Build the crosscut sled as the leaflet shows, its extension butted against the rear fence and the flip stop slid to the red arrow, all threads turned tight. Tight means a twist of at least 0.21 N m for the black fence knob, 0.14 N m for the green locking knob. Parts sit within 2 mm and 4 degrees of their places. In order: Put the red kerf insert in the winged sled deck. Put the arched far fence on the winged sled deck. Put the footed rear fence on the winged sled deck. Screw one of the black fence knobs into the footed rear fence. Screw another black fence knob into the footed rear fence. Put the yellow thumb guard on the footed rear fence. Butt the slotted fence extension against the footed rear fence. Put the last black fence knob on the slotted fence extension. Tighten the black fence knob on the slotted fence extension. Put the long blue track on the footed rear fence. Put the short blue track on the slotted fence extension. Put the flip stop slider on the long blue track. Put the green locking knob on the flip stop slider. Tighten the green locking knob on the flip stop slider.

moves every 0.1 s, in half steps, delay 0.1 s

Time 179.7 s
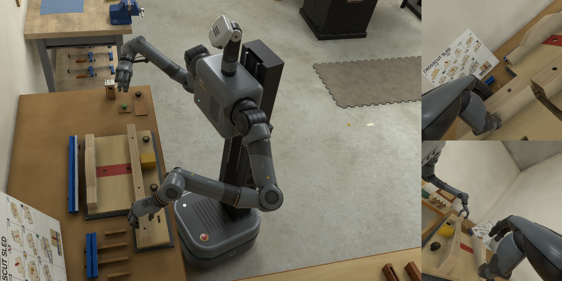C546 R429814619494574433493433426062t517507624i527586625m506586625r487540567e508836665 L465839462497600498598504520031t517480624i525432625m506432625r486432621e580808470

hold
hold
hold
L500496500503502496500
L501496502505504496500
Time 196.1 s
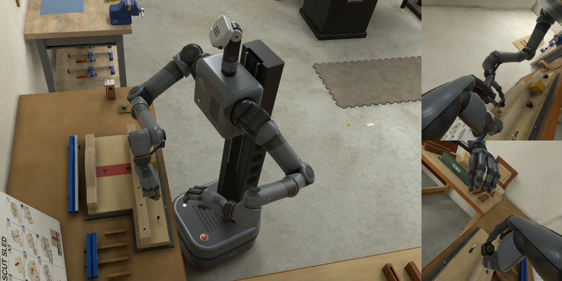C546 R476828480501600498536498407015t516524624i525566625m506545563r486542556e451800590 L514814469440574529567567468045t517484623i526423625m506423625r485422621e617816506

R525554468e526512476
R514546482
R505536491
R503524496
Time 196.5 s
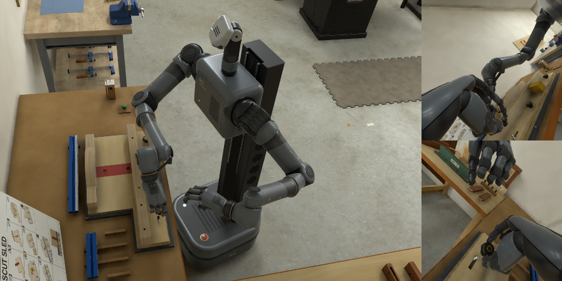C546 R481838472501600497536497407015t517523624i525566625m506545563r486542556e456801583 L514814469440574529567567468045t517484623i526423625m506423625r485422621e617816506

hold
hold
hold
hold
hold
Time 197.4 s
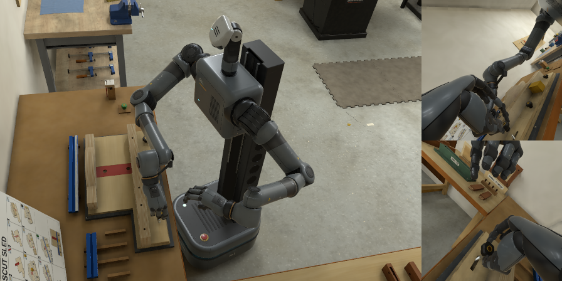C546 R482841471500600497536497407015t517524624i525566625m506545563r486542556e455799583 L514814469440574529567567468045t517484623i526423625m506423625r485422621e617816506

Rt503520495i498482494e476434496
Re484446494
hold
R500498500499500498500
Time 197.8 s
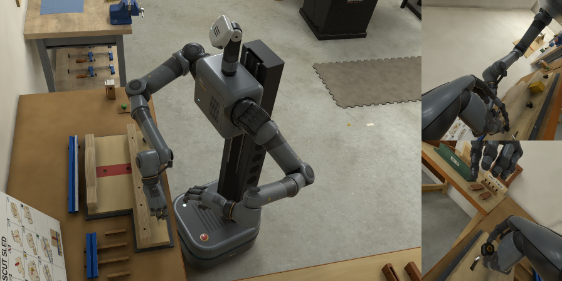C546 R482841471500600497536497407015t516524624i525566625m506545563r486542556e450786582 L514814469440574529567567468045t517484623i526423625m506423625r485422621e617816506

hold
hold
R498512501
R494524501t505519495
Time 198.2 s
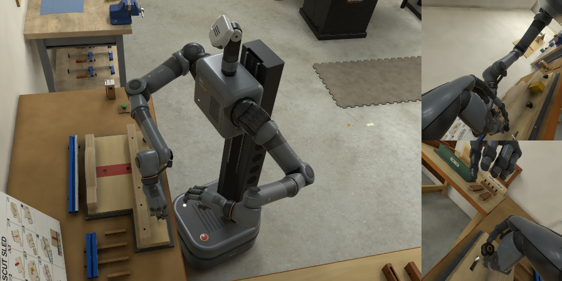C546 R482841471501600496536496407015t516524624i525566625m506545563r486542556e449785582 L514814469440574529567567468045t517484623i526423625m506423625r485422621e617816506

R493526499
R496520500
R496510502
R498502501
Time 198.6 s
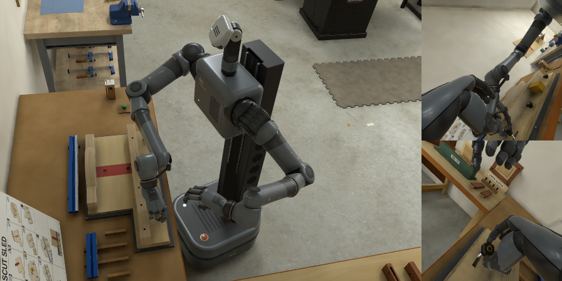C546 R480846472501600497536496407015t516524624i525566625m506545563r486542556e450788582 L514814469440574529567567468045t517484623i526423625m506423625r485422621e617816506

hold
R500500500
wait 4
R500504500
R500508500
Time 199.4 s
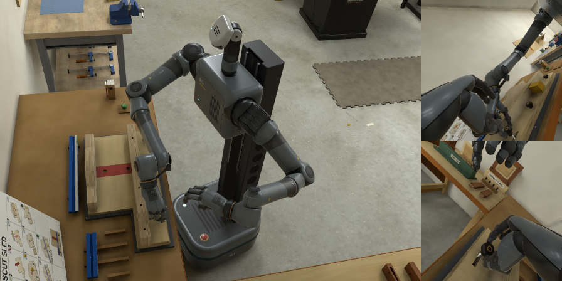C546 R480847471501600496536496407015t517524624i525566625m506545563r486542556e450788582 L514814469440574529567567468045t517484623i526423625m506423625r485422621e617816506

R501510502
R499510503
R498510501
R500508500
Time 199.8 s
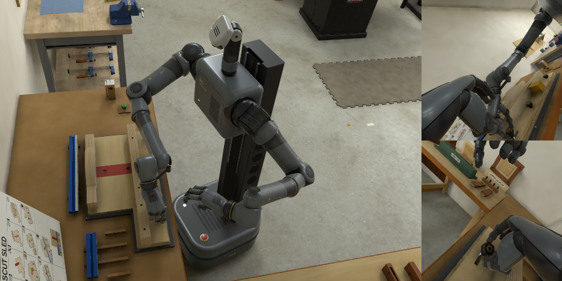C546 R480849472501600496536496407015t517524624i525566625m506545563r486542556e451789583 L514814469440574529567567468045t517484623i526423625m506423625r485422621e617816506

R500508500
R500510500
R498508501e500496496
R500498500e500500500
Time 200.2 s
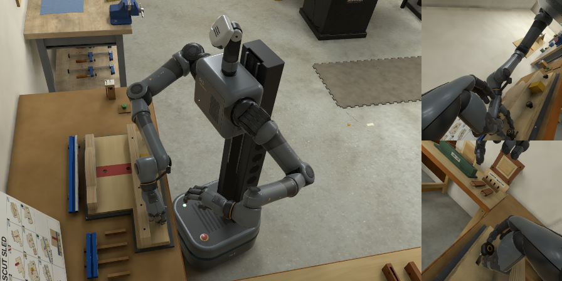C546 R480850472501600496536496407015t517524624i525566625m506545563r486542556e451790582 L514814469440574529567567468045t517484623i526423625m506423625r485422621e617816506

hold
R500500500
hold
hold
hold
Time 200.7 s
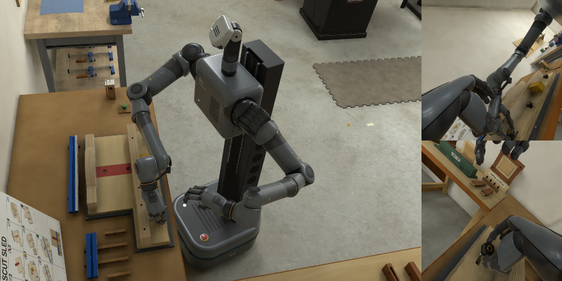C546 R480850472501600496536496407016t517524623i525567625m506545563r486542556e451790582 L514814469440574529567567468045t517484623i526423625m506423625r485422621e617816506

Rt503512497i499488496
Rt501503499i500497499
Rt500499500i500501500
Rt500499500i500501500
Rt500498500i500502500
Rt500498500i500502500
Ri500502500
Ri500502500m500500502r500499502
Rt500501500m500499505r500499505
Rm500498507r500499505
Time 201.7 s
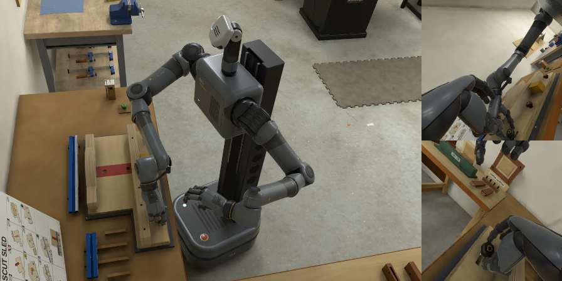C546 R480850471501600496536496407021t516521623i526570625m506545564r487542557e451790582 L514814469440574529567567468045t517484623i526423625m506423625r485422621e617816506

R500500500500500504500m500499508r500499506
R503502501493500514500t500501500i500499500m500500506r500499505
R505502502489502523500r500499504
R506500504489502528500
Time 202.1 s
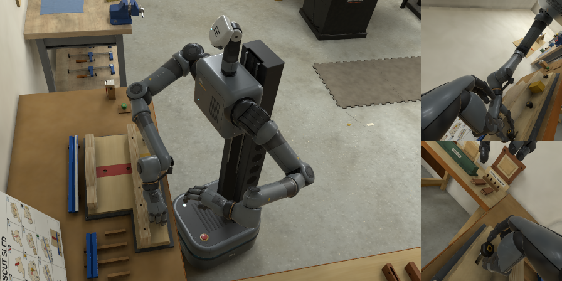C546 R480850471494600493536496407019t516521623i526571625m506543573r487540565e451790583 L514814469440574529567567468045t517484623i526423625m506423625r485422621e617816506

R506502504489502528500t501501500m500500501r500500501
R505502502489502528500
R507502505489500523500
R513502523493500512500t500501500
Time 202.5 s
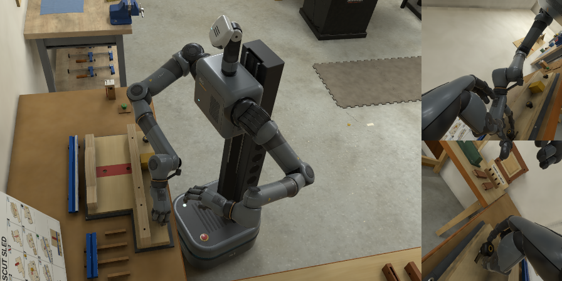C546 R481850472473595485535496407019t517522624i526570625m506544574r487540566e451792584 L514814469440574529567567468045t517484623i526423625m506423625r485422621e617816506

R510500531
R491500513
R470500492i500498499
R456500486i500496499
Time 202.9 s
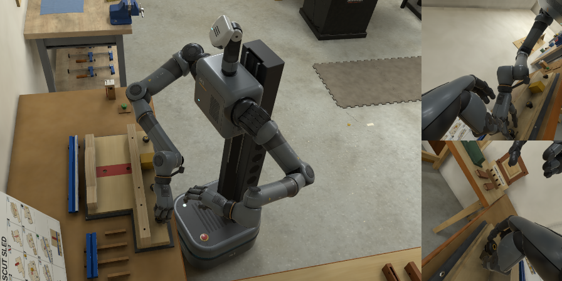C546 R482850475471594483536494407020t517523624i526574626m506544574r487540566e449794587 L514814469439574529567567468045t517484623i526423625m506423625r485422621e617816506

R458502482i500493499
R489502468i499490498e516486473
R522500463i499492498
R538498482i500499500
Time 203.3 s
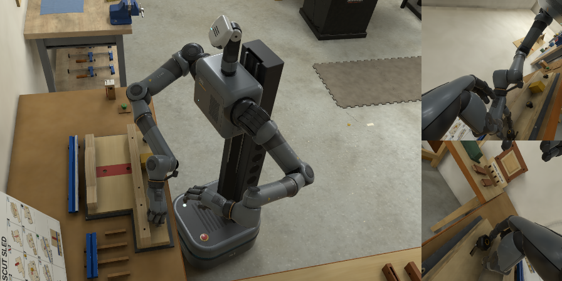C546 R477851469470594483535495407017t517523624i525568624m506544574r487540566e450792584 L513814469440574529567567468045t517484623i526423625m506423625r485422621e617816506

R540500505i500502501
R546498513i500503501
R544498519500498500500t506507500 L501498502
R517498532t507512499
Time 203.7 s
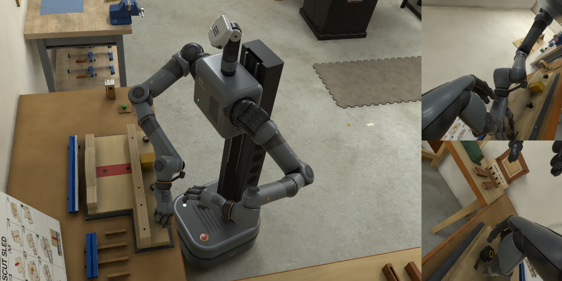C546 R482851470470594484535495406026t511514624i526569625m506544574r487540566e453793582 L513814469440574529567567468045t517484623i526423625m506423625r485422621e616816506

R482500537t506512499 L505500497
R462502518t501504499r500500501
R458500496t499499500
R452500488 L496500502
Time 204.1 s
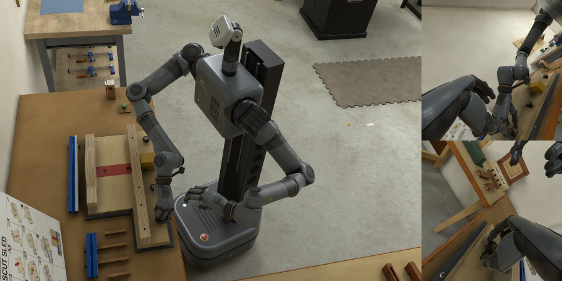C546 R482851475470594483537495407016t519525623i526573625m506544574r487540567e449794587 L514814469439574529567567468045t517484623i526423625m506423625r485422621e617816506

R458500482t499498501i500494500
R490500469500502500500i499491499
R522500463i499493499
R536498483i500499500e519498475
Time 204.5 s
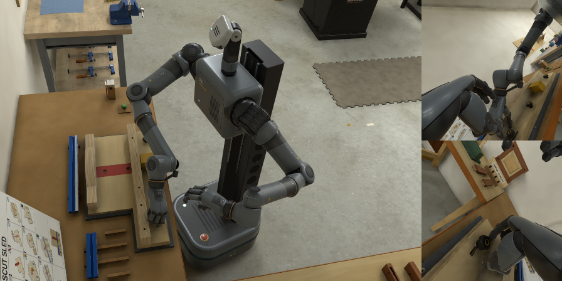C546 R477851469470594483536495407017t517523624i526569625m506544574r487540567e450792584 L514814469440574529567567468045t517484623i526423625m506423625r485422621e617816506

R540498505i500501500
R548500512t502503499i500502500
R544498519t505507499
R518498533t506511499 L504500500
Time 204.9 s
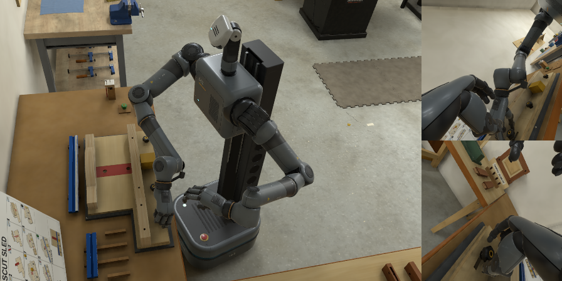C546 R482851470469594484535495407026t512514624i526569625m506544574r487540567e453793582 L513814469440574529567567468045t517484623i526423625m506423625r485422621e616816506

R484500536t505512499 L505500497
R464502517t501504499
R459500497t499499500 L496500502
R453500489
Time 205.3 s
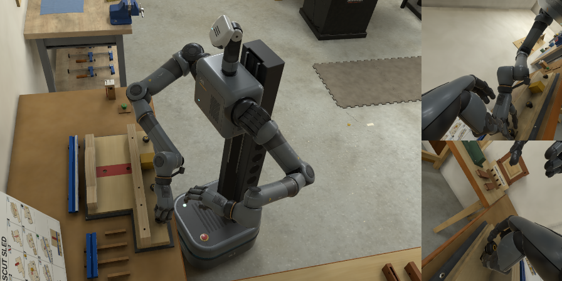C546 R482851475470594483536494407016t518525623i526571625m506544574r487540567e449794587 L514814469439574529567567468045t517484623i526423625m506423625r485422621e617816506

R458502482i500494500
R487502468i499491499 L496500500
R522500463i499493499
R536498483i500499499e519500475
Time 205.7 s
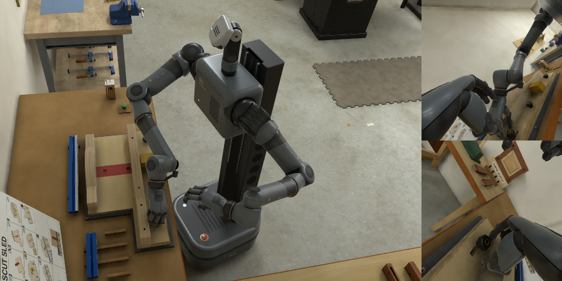C546 R477851469470594483536495407017t517523623i526569625m506544574r487540567e450792584 L514814469440574529567567468045t517484623i526423625m506423625r485422621e617816506

R540498505i500501500e505500493 L504500500
R549498514
R545498520t505507500
R518498533t507511500 L504498500
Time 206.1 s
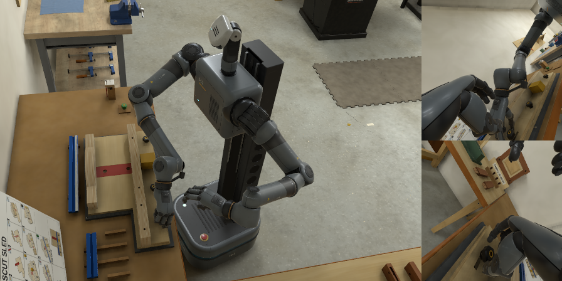C546 R484851470470594483535495407027t512513624i526569625m506544574r487540567e453792582 L513814469440574529567567468045t517484623i526423625m506423625r485422621e616816506

R482500537t506512499i500501500 L505500497
R464502517t502504499
R460500495t499499500
R453500489i500499500 L496500502
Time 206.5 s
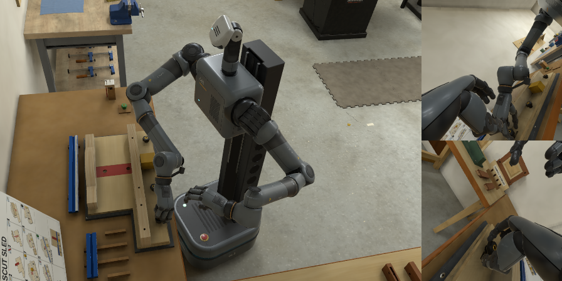C546 R482851475470594483536494407016t519525623i526573625m506544574r487540567e449793587 L514814469440574529567567468045t517484623i526423625m506423625r485422621e617816506

R456502483
R487502468i499491499 L496500500
R522500463i499493499
R537498485i500499500
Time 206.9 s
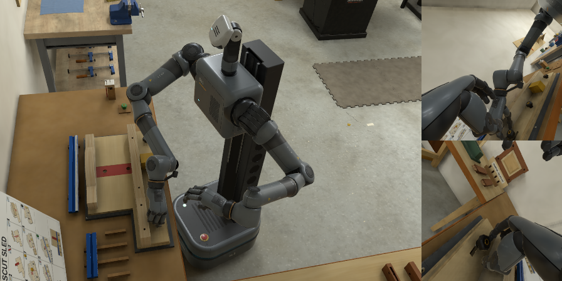C546 R477851469470594483536495407017t517523624i526570625m506544574r487540567e450792584 L513814469440574529567567468045t517484623i526423625m506423625r485422621e617816506

R540498505e505502493 L504500500
R548498512
R544498519t505507499i500501500
R518498533t507511499 L504498500
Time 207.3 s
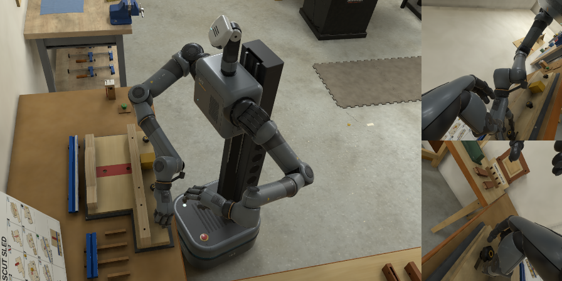C546 R484851470470594483535495407027t513513624i526569625m506544574r487540567e453792582 L513814469440574529567567468045t517484623i526423625m506423625r485422621e616816506

R489500541t505512499 L505500497
R482502527t501504500
Rt499499500
R497500504 L498500501
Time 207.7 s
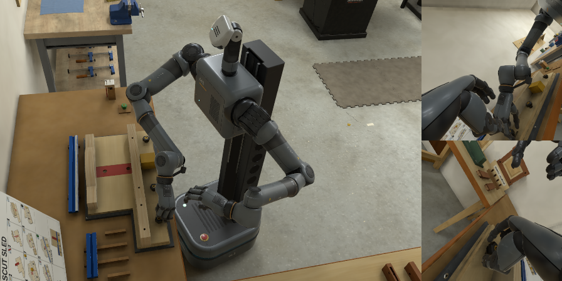C546 R484851476470594483536495407015t518525623i526570625m506544574r487540567e449794587 L514814469439574529567567468045t517484623i526423625m506423625r485422621e617816506

hold
hold
hold
Ri500499500
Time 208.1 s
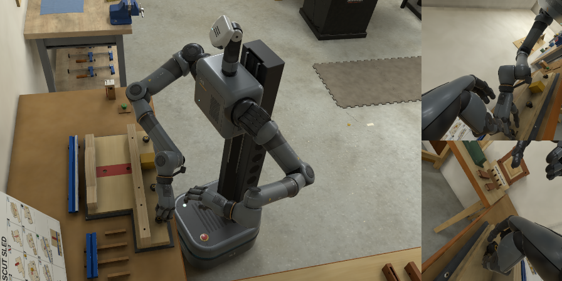C546 R483851476470594483536495407018t517523623i526571625m506544574r487540567e449794587 L514814469439574529567567468045t517484623i526423625m506423625r485422621e617816506

R498500501
Ri500498500
R496500502
hold
hold
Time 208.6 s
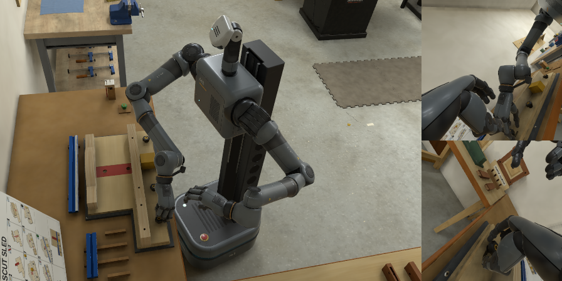C546 R483851476470594483536495407018t517523623i526571625m506544574r487540567e449794587 L514814469440574529567567468045t517484623i526423625m506423625r485422621e617816506

R483500493i500497500
R468500484
R452500483
R448502485i499493499
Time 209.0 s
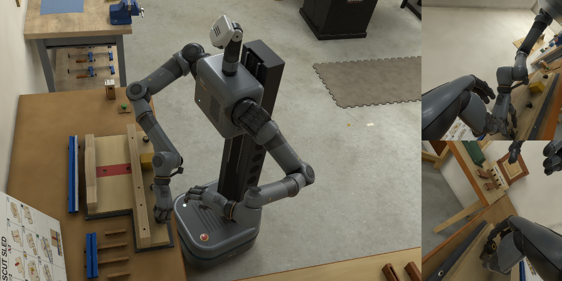C546 R480851474470594483537495407020t517523623i526576626m506544574r487540567e449793587 L515814469439574529567567468045t517484623i526423625m506423625r485422621e617816506

R478502473i499490498
R518500463i499490498e528492460
R538498477i500498499
R540500501i500503500
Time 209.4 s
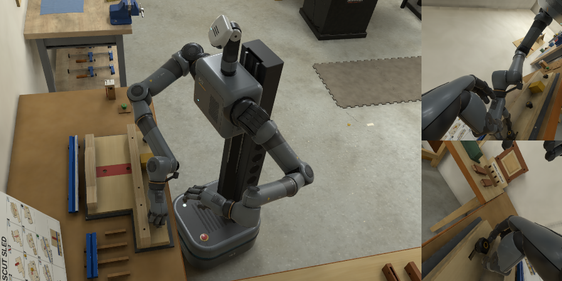C546 R478851468470594483536495407016t517522623i525566624m506544574r487540567e452791582 L514814469440574529567567468045t517484623i526423625m506423625r485422621e616816506

R544500514i500504501
R548498517t505506500
R523498529t506510500
R488500539t505511500 L505500497
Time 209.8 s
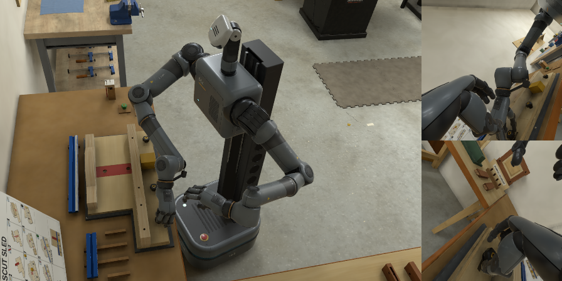C546 R485851472470594483536495407023t515517624i526570625m506544574r487540567e453793582 L513814469440574529567567468045t517484623i526423625m506423625r485422621e616816506

R465502524t502504500
R460500499t499499500 L496500502
R455500488 L496500502
R452500483
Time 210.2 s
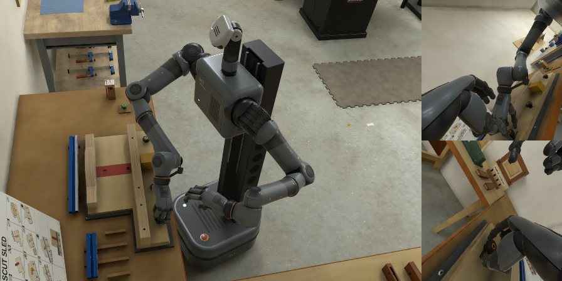C546 R480851474471594483537494407020t518524624i526577626m506544574r487540567e449793587 L514814469439574528567567468045t517484623i526423625m506423625r485422621e617816507

R478502473i499491499 L496500500
R515502462i499491498e528492460
R536498478i500498499
R541498503i500501500
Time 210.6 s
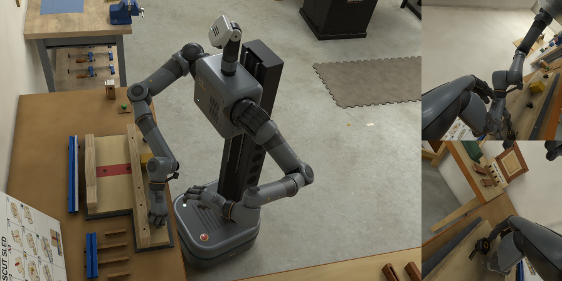C546 R478851468470594483536495407017t517522624i525568624m506544574r487540567e451791582 L513814469440574529567567468045t517484623i526423625m506423625r485422621e616816506

R545498512
R546498518t505505500 L501498502
R524498531t506510499 L504498500
R488500539t505511499
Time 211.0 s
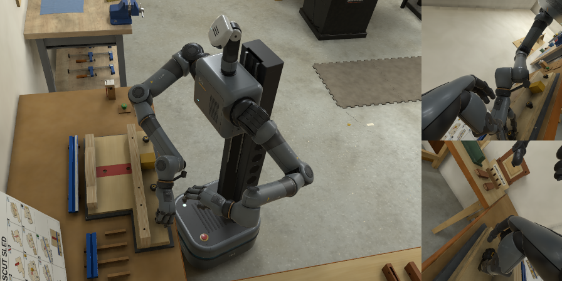C546 R484851471470594483535495407025t514515624i526570625m506544574r487540567e453793582 L513814469440574529567567468045t517484623i526423625m506423625r485422621e616816506

R466500521t501504499
R460500499t499500500
R455500488t499498500 L496500502
R452500483
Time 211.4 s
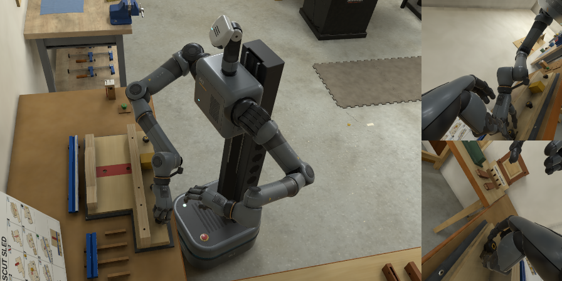C546 R480851474471594483537494407019t517524623i526577626m506544574r487540567e449793587 L514814469439574528567567468045t517484623i526423625m506423625r485422621e617816506

R477502471i499491499
R515502462i499491499
R536500478i500498500e522498472
R541498503
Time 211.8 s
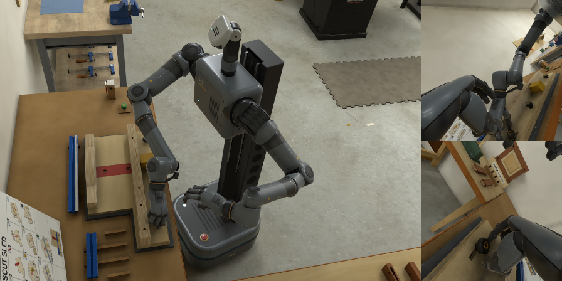C546 R478852468470594483536495407017t517522623i525569625m506544574r487540567e452792582 L513814469440574529567567468045t517484623i526423625m506423625r485422621e616816506

R546498513i500502500
R546498518
R523498529t506510500 L504500500
R488500539t505511500
